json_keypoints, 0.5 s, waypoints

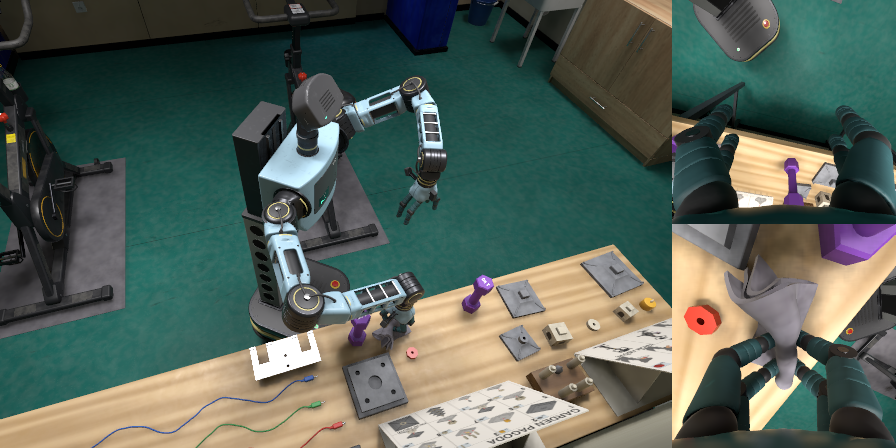R 463 -260 42, -1 0 -100, -93 38 1, 6, tips 17 -10 130, 19 13 131, -19 11 132, -19 -10 129. L 419 63 217, 0 -1 -100, 58 81 0, 107, tips 18 62 131, 19 -61 131, -19 -61 131, -19 61 131. Base. Camera 437 -847 1206, -19 59 -78, 93 36 4
{"right": {"points": [463.8, -260.6, 162.2, 475.4, -265.2, 42.1, 450.9, -255.3, 42.3], "thumb": [17.2, -10.1, 129.6], "index": [18.6, 12.6, 131.3], "middle": [-18.6, 10.8, 132.0], "ring": [-18.6, -9.8, 129.1]}, "left": {"points": [418.5, 63.8, 337.3, 455.7, 114.7, 217.0, 381.5, 11.6, 217.5], "thumb": [18.5, 62.0, 130.7], "index": [18.6, -61.3, 130.9], "middle": [-18.6, -60.9, 131.1], "ring": [-18.6, 61.5, 131.2]}, "base": [0.0, 0.0, 0.000]}

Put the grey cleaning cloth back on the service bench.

{"right": {"points": [462.8, -261.3, 146.3, 471.9, -264.6, 26.3, 453.4, -257.0, 26.3], "thumb": [18.2, 9.9, 118.6], "index": [18.6, -22.1, 108.5], "middle": [-18.6, -24.2, 108.0], "ring": [-18.6, 19.2, 111.1]}, "left": {"points": [418.4, 63.9, 337.3, 455.5, 114.8, 217.0, 381.4, 11.7, 217.6], "thumb": [18.5, 61.5, 130.5], "index": [18.6, -61.6, 130.8], "middle": [-18.6, -61.3, 131.0], "ring": [-18.6, 61.6, 131.2]}}
